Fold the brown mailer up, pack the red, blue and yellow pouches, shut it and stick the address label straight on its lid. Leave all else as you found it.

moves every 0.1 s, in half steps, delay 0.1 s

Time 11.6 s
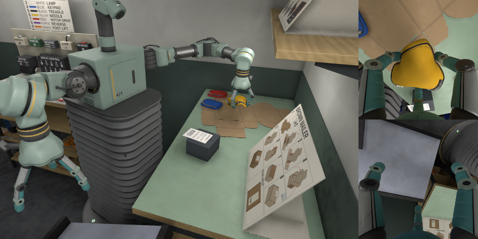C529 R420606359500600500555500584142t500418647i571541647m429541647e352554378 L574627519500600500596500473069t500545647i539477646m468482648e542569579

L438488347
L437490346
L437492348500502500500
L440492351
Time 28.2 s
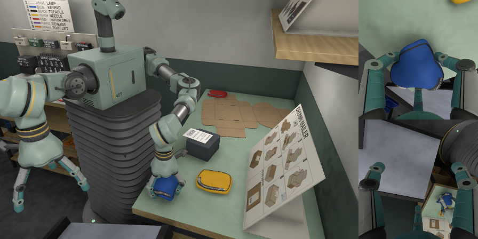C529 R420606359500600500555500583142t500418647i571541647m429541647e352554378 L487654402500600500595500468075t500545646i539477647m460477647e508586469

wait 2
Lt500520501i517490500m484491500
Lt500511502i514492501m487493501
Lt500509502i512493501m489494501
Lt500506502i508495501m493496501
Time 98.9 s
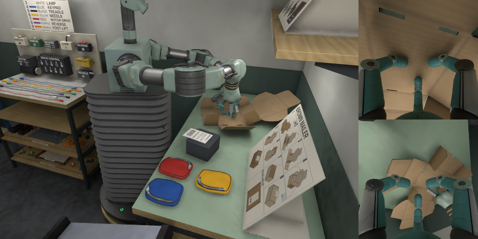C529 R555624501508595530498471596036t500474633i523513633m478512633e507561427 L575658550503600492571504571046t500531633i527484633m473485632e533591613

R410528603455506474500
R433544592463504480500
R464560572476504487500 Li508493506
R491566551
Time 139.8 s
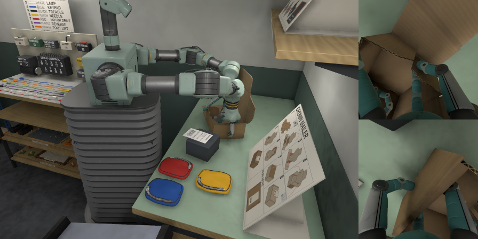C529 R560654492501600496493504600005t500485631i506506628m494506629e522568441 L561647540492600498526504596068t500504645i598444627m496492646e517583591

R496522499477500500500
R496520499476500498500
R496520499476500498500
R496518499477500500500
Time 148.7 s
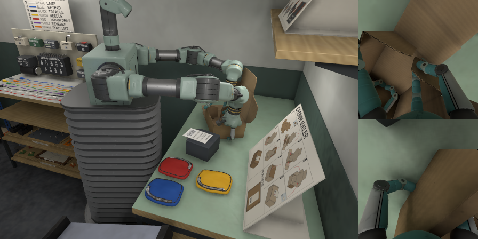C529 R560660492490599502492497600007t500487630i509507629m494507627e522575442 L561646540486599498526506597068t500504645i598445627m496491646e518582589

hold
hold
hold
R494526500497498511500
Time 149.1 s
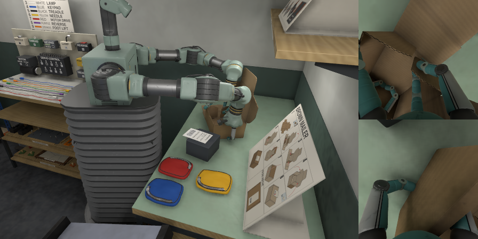C529 R560660492487599503493496600007t500486630i509507629m494507627e522575443 L561646540486599498526506597068t500504645i598445627m496491646e518582589

R494526500497498517500
R494528500497500520500
R493530499497500520500
R493532499497498520500
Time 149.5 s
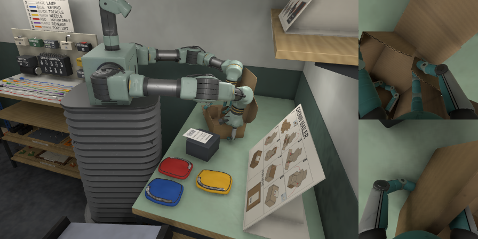C529 R560660492482598502494496600007t500486631i509507630m494507627e523576446 L561646540486599498526506597068t500504645i598445627m496491646e518582588

R493534499497498520500
R492534497497498520500
hold
hold
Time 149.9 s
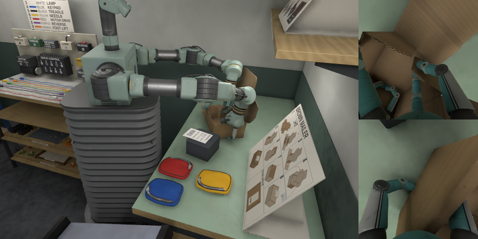C529 R560659492478597502494496600007t500486632i509506630m494506626e523578449 L561646540486599498526506597068t500504645i598445627m496491646e518582588

R492536497
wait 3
Rt500503499i499499499m499499501
R492534497t500501500i499500500m499500500
Rt500498500i501501500m498501500
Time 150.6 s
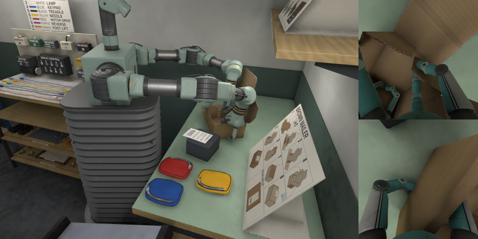C529 R560659492478597502494496600007t500485631i509506630m494506626e523578449 L561646540486599498526506597068t500504645i598445627m496491646e518582588

Rt500497500i503501500m496502500
R490534496497498511500
hold
R490532496t500499502m496503501
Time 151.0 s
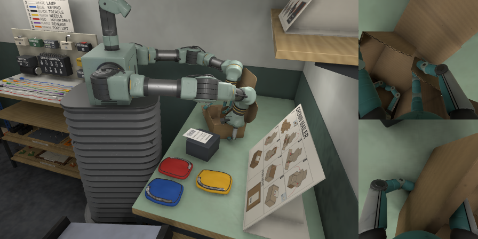C529 R560660493478597503494496600010t500483630i512507630m495506626e523578449 L561646540486599498526506597068t500504645i598445627m496491646e518582588

Rm495503502
R490530496m495504502
Rt500498502m494504502
R490528499
Rt500498503m493504502
R490526499t500497503m493505502
R490524499m492505502
Rm492505504
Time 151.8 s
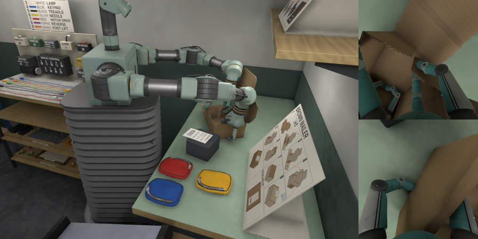C529 R560659492477597502493496600011t500483631i512507630m494507624e523578450 L561646540486599498526506596068t500504645i598445627m496491646e518582588

R490522499t500497503m492505505
R492520497m492504506
R492518497
Rt500497503m492504507
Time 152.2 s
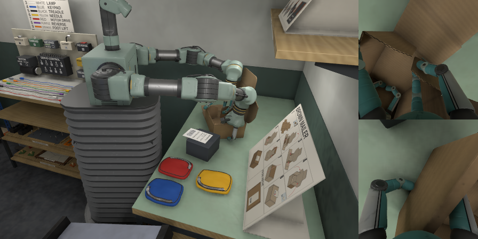C529 R560659493476597502493496600013t500483631i512508630m492508624e523578450 L561646540486599498526506596068t500504645i598445627m496491646e518582588

Rt500497503
hold
Rm492504507
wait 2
R492524497
R492528497
R492532497i499500500m492504507
R492536497
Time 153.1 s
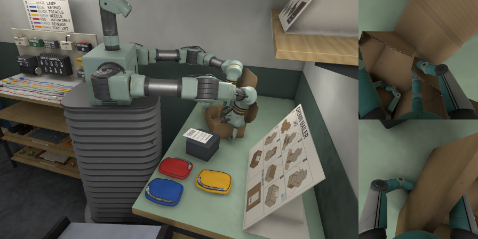C529 R560659493476597502493496600013t500482632i512508630m492508626e523578450 L561646540486599498526506596068t500504645i598445627m496491646e518582589

hold
hold
hold
R492536497496498513500i501500500
R492534497496498516500m491504507
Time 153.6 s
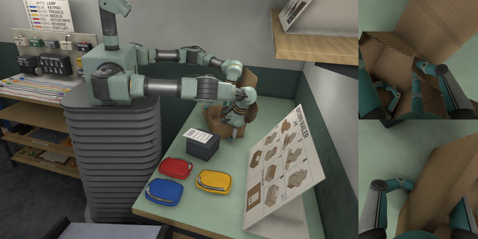C529 R560659493476597503494496600013t500482631i512508630m492508626e523578450 L561646540486599498526506596068t500504645i598445627m496491646e518582588

R492534497496498518500
R490534496496496521500
R490534496496498521500t500498503
R490534496496498521500m490504508
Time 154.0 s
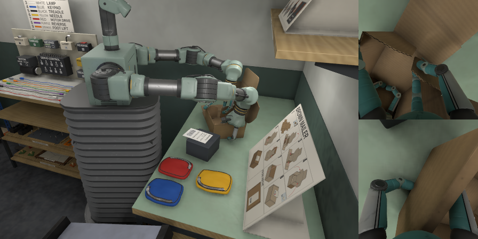C529 R560659493473596502494496600013t500482632i512508630m493508626e523579452 L561646540486599498526506597068t500504645i598445627m496491646e518582588

hold
Rm489505508
hold
Rt500499501
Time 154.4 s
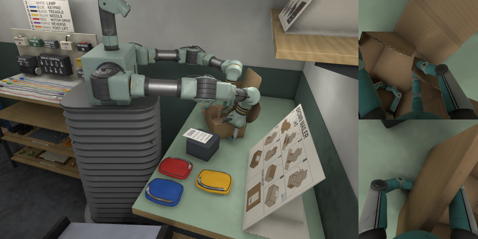C529 R560659493470595503495495600013t500481633i512508630m493507627e523580455 L561646540486599498525506597068t500504645i597445627m496491646e518582588

Rm488505507
hold
Rt500500501
Ri499499502m489502510
Rm494500507
Rt500501500i498498502m496499506
Ri497498501m497499505
Ri496497500m497499505
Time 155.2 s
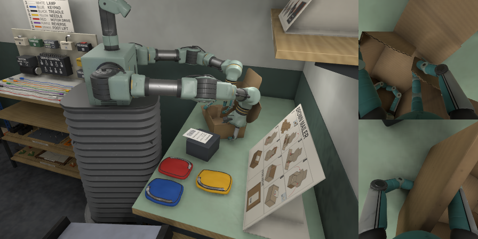C529 R561659493471596503494495600010t500481633i511506633m495506628e523580455 L561646540486599498525506597068t500504645i597445627m496491646e518582588

Ri495497500m497498505
R482536493493496516500t500501500m497498505
Ri495497499m498498504
Ri494497499
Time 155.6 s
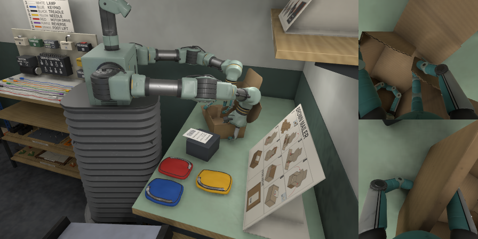C529 R561659493470595503494495600009t500480633i510505634m496505629e523580456 L561646540486599498525506597068t500504645i597445627m496491646e518582588

Rm499498504
Ri498499498
Rm497499503
Rt500506497i492496494m500497499
R480538491t500510494i487493490m504494495
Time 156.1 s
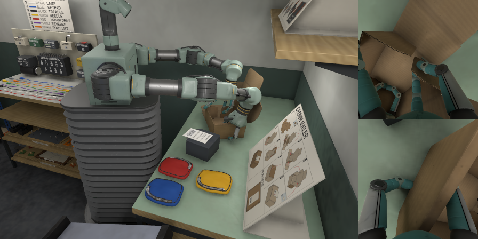C529 R561659493469595503494495600009t500480633i510505634m496505630e523581456 L561646540486599498525506597068t500504645i597445627m496491646e518582588

Rt500513493i483492487m508492493
Rt500512493i485493488
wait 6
L500506500
L499508499501500501500
L499510499
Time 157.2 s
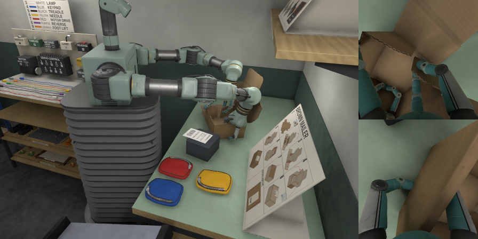C529 R561659493470595503494495600006t500482633i508502632m497506628e523580456 L561646540486599498525506597068t500504645i597445627m496491646e518582588

L499512499500500503500
L499514499500500503500
L499514499
hold
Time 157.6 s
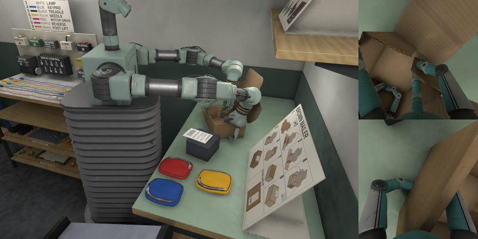C529 R561659493470595503494495600006t500482633i508502632m497506628e523580456 L561646540484599497525507597068t500504645i597445627m496491646e518582588

L499512499
hold
hold
hold
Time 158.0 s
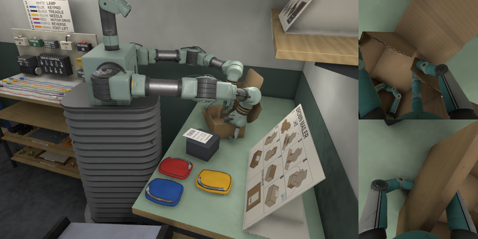C529 R561659493470595503494495600006t500482633i508502632m497506628e523580456 L561646540483599497525507597068t500504645i597445627m496491646e519582587

R482528493494498508500t500506497i492497495m504496497
R484518493497496503500t500500501i499500500m499500500
R486510494497496497500t500498500i501501500m498501500
R489500494499496496500t500497500i502501500m497502500
R492490497499498490500t500495500i504501500m496502500
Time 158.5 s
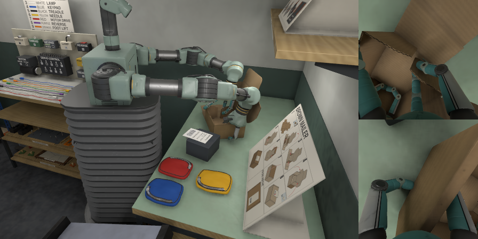C529 R561659493472596503492495600007t500482633i508504632m496507628e523579453 L561647539483598497525507597068t500504645i598445627m496490646e519582588

R493480499501498487500
R496470499502498479500t500499500i504500500
R494466497503498475500t500502500
R494464497506500475500t500503500i502498499
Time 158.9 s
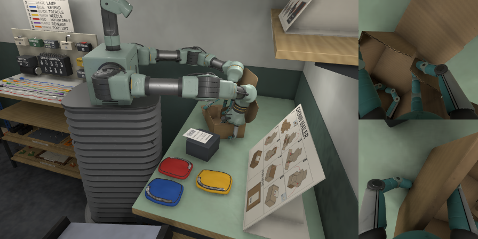C529 R561657493479598502491496599016t500477633i512506633m492509628e523575447 L561647539483598497525507597068t500503645i598445627m496490646e518582588

R494462497507500476500
R494458497507500479500i500497499
R494460497507500482500i499497498
R496470499506500489500
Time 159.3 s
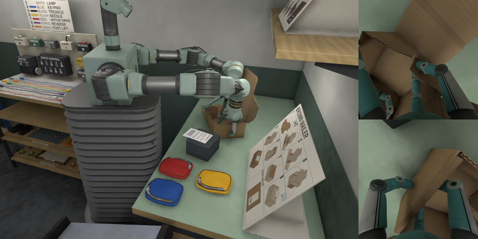C529 R560651493494600506490494599015t500480633i514506633m492509628e521568438 L561647539483598497525507597068t500503645i598445627m496490646e518582588

hold
Ri498497498
Ri498496498
hold
R499496499503500500500
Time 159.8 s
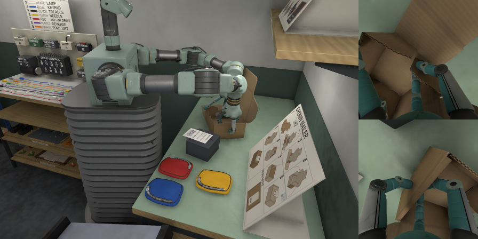C529 R560647493499600508489492599015t500480633i513506633m492509628e520566434 L561647539483598497525507597068t500503645i598445627m496490646e518582588

R500486497511500500500i497496498
R499478496523502503500t500501499
R499472493533502504500
R499474493538500504500
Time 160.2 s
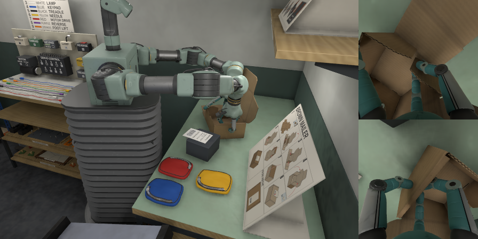C529 R560645493499599516490484598014t500480633i512505633m492509628e519566431 L561647539483598497525507597068t500503645i598444627m496490646e518582588

R499478493540500503500i498496497
R499482493540500503500i498495497
R499486493538500504500t500501499
R499488493538500504500
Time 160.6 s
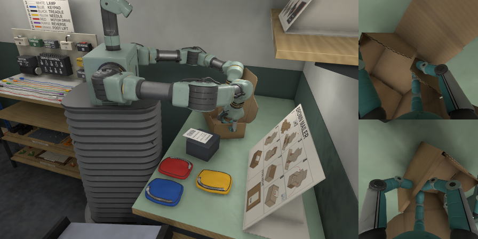C529 R560642493497593538491462592015t500479633i512506633m492509628e516571420 L561647539483599497525507597068t500503645i598444627m496490646e518582588

R497490494538500504500i499494496
R497492494540500503500t500503498
R497494494540500503500t500504498i499493496
R499494496538500504500t500505497
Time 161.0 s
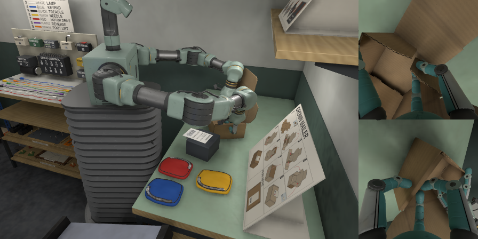C529 R560640492494580560492440580016t500477634i512507632m492509628e511581410 L561647539483599497525507597068t500503645i598445627m496490646e518582588

R499494496538500504500t500506497
R499494496537498503500t500507497i498492496
R499494499527500502500t500508497i498491495
Rt500509497
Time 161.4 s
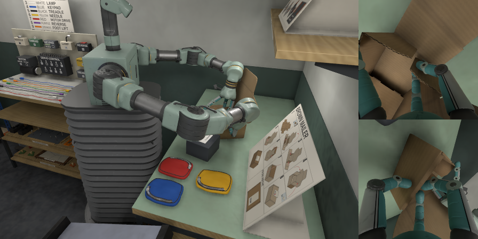C529 R560639491493567574494426567017t500476634i512507633m492509628e509588407 L561647539483599497525507597068t500503645i598445627m496490646e518582588

Ri498490494
Rt500510496i498489494
Rt500511496
R497498506i498488493
R499502507t500512495
R496506510t500513494i498487492
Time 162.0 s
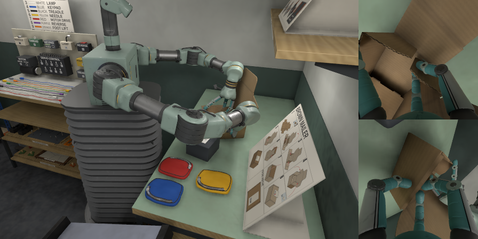C529 R560639491493565576494424565017t500477634i513508633m492509628e507590406 L561647539483599497525507597068t500503645i598445627m496490646e518582588

R496508513
R496512513t500513494i497486492 L497506503501502499500
R496514513t500513495i497485492
R496516513t500513495i497484491m499498500
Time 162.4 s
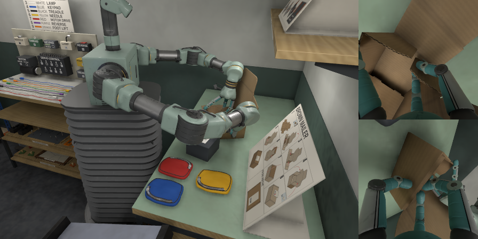C529 R560639492493565576494424564018t500478633i513509633m492511628e508591406 L561647539483599497525507597068t500503645i598445627m496490646e518582588

Rt500513495i496483491m499497500
R496514513m499496501
Ri496482490m499495500
Rt500513497i495481490
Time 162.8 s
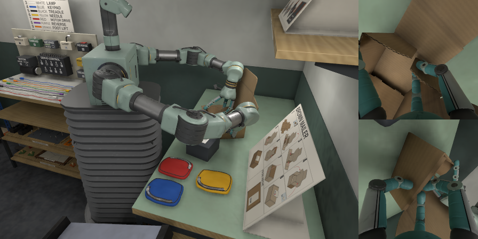C529 R560640492494565576494424565018t500480631i512511633m492512629e508591407 L561647539483599498525507597068t500504645i598444627m496491646e518582588

Ri495480490m499494500
Rt500506499i498487495m495493504
R496508507t500504499i495491495m498494501
R496504507t500503499i495493496
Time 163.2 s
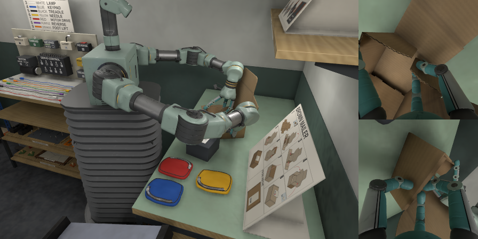C529 R560640492494565576494424565018t500480632i513511634m492512629e508591407 L561647539483599498525507597068t500504645i598445627m496491646e518582588

R496500504
R496496501i496494496
R497492500
R496490499
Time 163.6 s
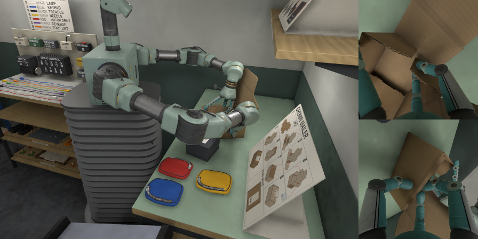C529 R560640493493565576494424564018t500479632i512511634m491511630e508591407 L561647539483598498525507597068t500504645i598445627m496490646e518582588

hold
R497494500
Ri499496498m500497499
hold
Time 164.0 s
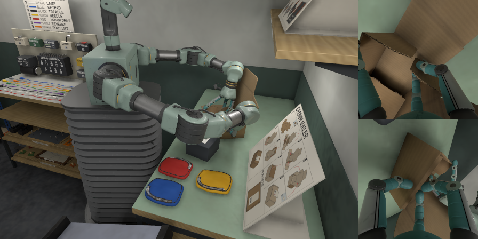C529 R560639492493565576494424564016t500479632i510509632m490509631e508590406 L561647539483598498525507596068t500504645i598445627m496491646e518582588

hold
Ri500497499
R499496501m501498498
R499492501
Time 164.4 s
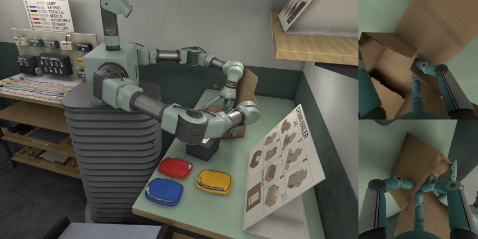C529 R560639492493565576494424564016t500479632i510509632m490509631e508590406 L561647539483598498525507596068t500504645i598445627m496491646e518582588

R500488500 L499506501
R499488499i498496498m499497500
R499490496t500503499i497496498m500498501
R499494496
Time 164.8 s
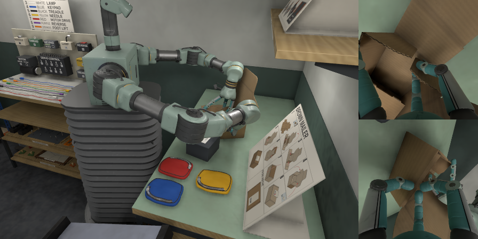C529 R560637492493565576494424564011t500482631i509506631m490506629e508590406 L561647539483598498525507596068t500504645i598445627m496491646e518582588

R499496496t500502500i498498499m502499500
Rt500502500i498499500
Rt500502500i498499500m502499500
Rt500503499i497499499m503498499
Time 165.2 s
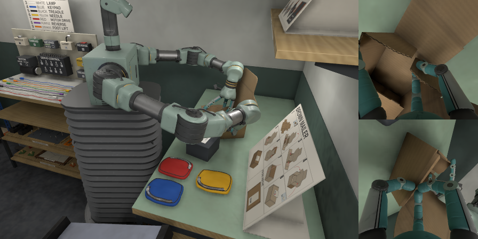C529 R560637491493564576494424564006t500484631i507503630m491505630e507589405 L561647539483598498525507596068t500504645i598445627m496491646e518582588

Rt500504499i497498499m503498499
Rt500504499i496498498m504498498
Rt500505498i495498497m505498497
Rm505498497
Ri495498497 L499498501500500500500
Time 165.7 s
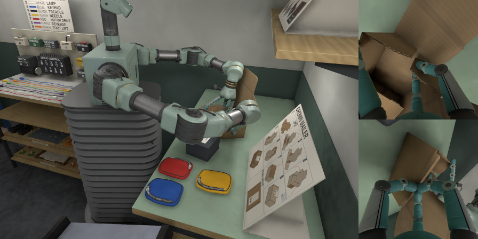C529 R560637491493564576494424564001t500489630i506502630m492504630e507589405 L561647539483598498525507596068t500504645i598445627m496490646e518582588

Rt500502499m506498497
Ri494498497
hold
Rt500502499m505498497
hold
R499498504t500502503i498501503m502500503
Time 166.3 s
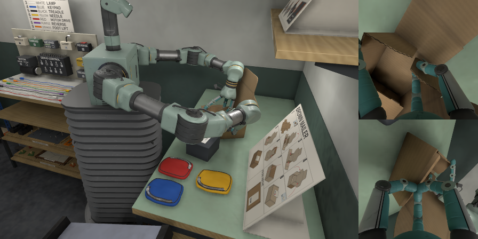C529 R560637491493564576494424564000t500489630i505501630m493503630e507589405 L561647539482598497525507597067t500504645i597445628m496491646e518582588

R500500506
Rt500503502m503499502
Rt500505500m504498499
Rt500504499i499499499m502498498
